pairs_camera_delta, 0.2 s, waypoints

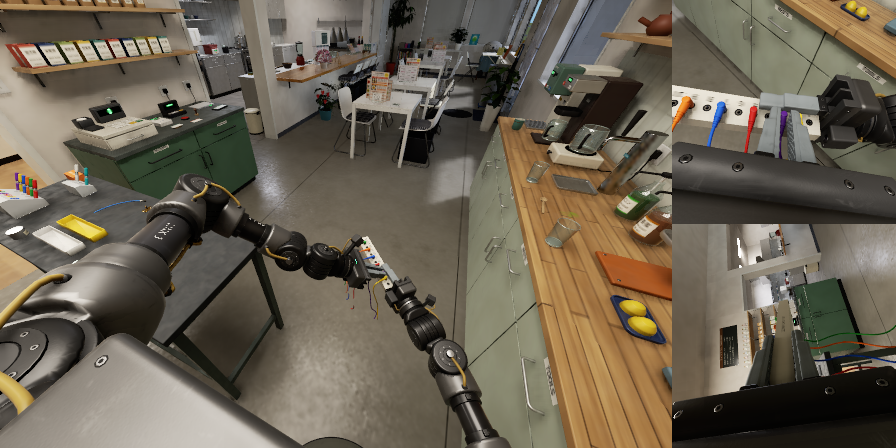R 157 149 751, -36 -62 70, 0 75 66, 19. L 133 146 713, 84 24 49, 25 64 -73, 10. Head 24 41. Camera 726, 0 -75 -66

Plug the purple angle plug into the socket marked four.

R: position x=+0 y=+0 z=-1 rotation rx=+0.3 ry=-0.1 rz=+0.1 grip=-19 | L: position x=+0 y=+0 z=+0 rotation rx=+0.0 ry=+0.4 rz=+0.3 grip=-10
